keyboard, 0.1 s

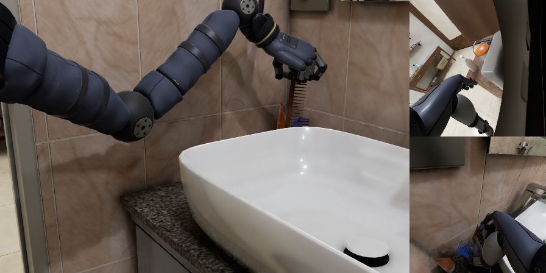R 208 181 1062, 19 85 48, 93 0 -36, 19, tips 17 23 107, 17 69 108, 6 45 63, -10 43 56, -22 41 51. L -303 94 1168, 0 100 0, -22 0 -98, 96, tips 15 12 123, 21 -106 124, 4 -106 125, -13 -107 122, -28 -104 102. Camera 402, 0 28 96, 100 1 0

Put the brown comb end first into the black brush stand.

R> d1 f12 w3 x15
